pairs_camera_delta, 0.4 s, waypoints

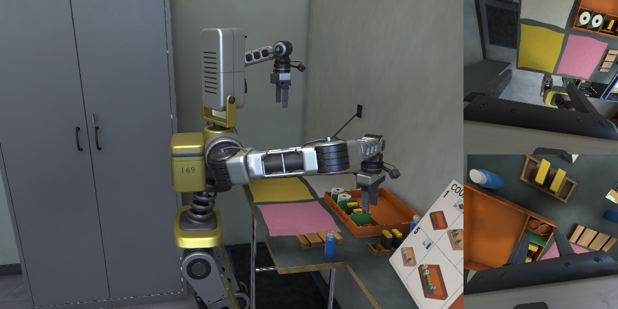R 457 166 1274, 6 95 30, -70 26 -67, 49. L 202 -214 1567, 1 95 31, 9 31 -95, 110. Base. Camera 674, -1 -95 -31

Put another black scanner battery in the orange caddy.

R: position x=+7 y=+10 z=-45 rotation rx=-2.2 ry=-24.7 rz=-10.0 | base forward=+0 left=+0 turn_left=+0.0
